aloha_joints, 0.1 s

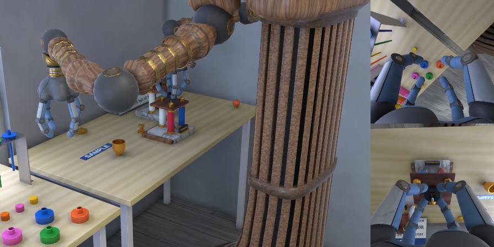R joints 43 80 -101 119 76 -86 26, 554 -117 199, -1 0 -100, 62 78 -1, 38, tips 0 -29 178, 29 0 178, 1 29 178, -28 0 178. L joints 100 77 -90 123 79 -97 112, 445 561 268, 0 0 -100, 0 -100 0, 69, tips 0 45 179, 44 0 179, 0 -44 179, -44 0 179. Torso joints 383. Base. Camera -778 1442 874, 58 -72 -37, -77 -63 2
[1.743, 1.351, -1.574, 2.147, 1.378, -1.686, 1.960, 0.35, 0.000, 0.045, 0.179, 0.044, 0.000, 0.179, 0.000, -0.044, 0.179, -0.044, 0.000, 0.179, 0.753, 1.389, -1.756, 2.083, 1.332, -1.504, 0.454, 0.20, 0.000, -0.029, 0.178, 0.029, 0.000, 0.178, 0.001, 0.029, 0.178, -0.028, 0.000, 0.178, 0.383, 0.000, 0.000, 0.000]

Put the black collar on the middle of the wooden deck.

[1.743, 1.348, -1.578, 2.146, 1.374, -1.683, 1.959, 0.36, 0.000, 0.045, 0.179, 0.045, 0.000, 0.179, 0.000, -0.045, 0.179, -0.044, 0.000, 0.179, 0.751, 1.388, -1.769, 2.078, 1.325, -1.493, 0.454, 0.12, 0.000, -0.022, 0.175, 0.019, 0.000, 0.174, 0.001, 0.019, 0.173, -0.018, 0.000, 0.174, 0.385, 0.000, 0.000, 0.000]
